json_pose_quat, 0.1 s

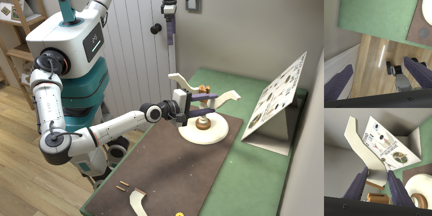R 633 -179 1041, 79 56 -25, -14 -23 -96, 48. L 432 297 1098, 0 0 -100, 0 -100 0, 128. Base. Camera 598 -972 1652, -15 77 -62, 99 14 -8
{"right": {"position": [0.633, -0.179, 1.041], "rotation": [0.527, -0.721, 0.324, -0.312], "gripper": 0.048}, "left": {"position": [0.432, 0.297, 1.098], "rotation": [0.000, -1.000, -0.001, 0.000], "gripper": 0.128}, "base": [0.000, 0.000, 0.000]}

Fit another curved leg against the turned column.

{"right": {"position": [0.636, -0.152, 1.062], "rotation": [0.564, -0.703, 0.268, -0.342], "gripper": 0.038}}
